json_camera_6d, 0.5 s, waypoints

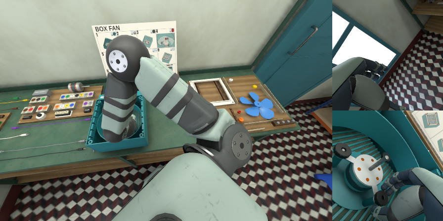R -190 87 627, -1 55 84, -23 -82 53, 30, tips 13 18 104, 20 61 105, 5 61 105, -8 34 55. L -492 591 176, 0 54 84, 100 -5 4, 81, tips 13 10 103, 18 -89 104, 3 -89 105, -11 -90 102. Base. Head -43 57. Camera 638, 0 -54 -84
{"right": {"position": [-0.190, 0.087, 0.627], "rotation": [-0.973, 0.189, -0.132, -0.230, -0.816, 0.530], "gripper": 0.030, "thumb": [0.013, 0.018, 0.104], "index": [0.020, 0.061, 0.105], "middle": [0.005, 0.061, 0.105], "ring": [-0.008, 0.034, 0.055]}, "left": {"position": [-0.492, 0.591, 0.176], "rotation": [-0.064, -0.840, 0.538, 0.998, -0.053, 0.036], "gripper": 0.081, "thumb": [0.013, 0.010, 0.103], "index": [0.018, -0.089, 0.104], "middle": [0.003, -0.089, 0.105], "ring": [-0.011, -0.090, 0.102]}, "base": [0.000, 0.000, 0.000], "head": [-0.743, 0.999]}

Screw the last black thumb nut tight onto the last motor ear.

{"right": {"position": [-0.191, 0.087, 0.627], "rotation": [-0.461, 0.743, -0.486, -0.887, -0.388, 0.248], "gripper": 0.030, "thumb": [0.013, 0.018, 0.104], "index": [0.020, 0.060, 0.105], "middle": [0.005, 0.060, 0.105], "ring": [-0.008, 0.034, 0.055]}, "left": {"position": [-0.493, 0.591, 0.176], "rotation": [-0.064, -0.840, 0.539, 0.998, -0.053, 0.036], "gripper": 0.081, "thumb": [0.013, 0.010, 0.103], "index": [0.018, -0.089, 0.104], "middle": [0.003, -0.089, 0.105], "ring": [-0.011, -0.090, 0.102]}, "base": [0.000, 0.000, 0.000], "head": [-0.743, 0.999]}
